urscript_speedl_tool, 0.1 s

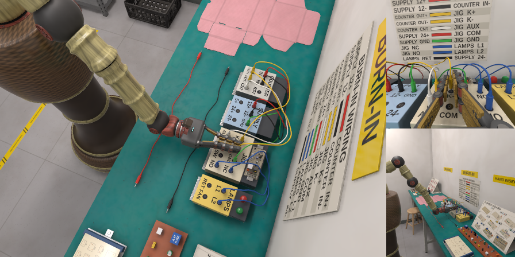R 105 805 275, 95 3 -32, -32 -1 -95, 10. Base. Camera 895, -4 92 39, 100 5 0

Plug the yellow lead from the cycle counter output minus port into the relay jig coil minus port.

speedl(in_tool([-0.038, 0.006, -0.004, 0.00, -0.06, -0.06]), a=5)
rq_move(255)
set_base([0.000, 0.000, 0.00])
